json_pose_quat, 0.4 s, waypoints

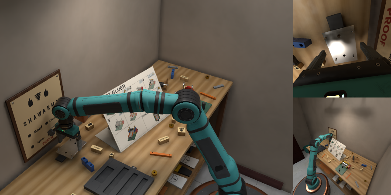R 822 338 45, 0 0 -100, 100 7 0, 109. Base. Camera -43 1081 1110, 41 -70 -58, -86 -51 2
{"arm": {"position": [0.822, 0.338, 0.045], "rotation": [0.000, -0.682, -0.732, 0.001], "gripper": 0.109}, "base": [0.000, 0.000, 0.000]}

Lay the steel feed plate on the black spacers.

{"arm": {"position": [0.821, 0.337, 0.019]}}
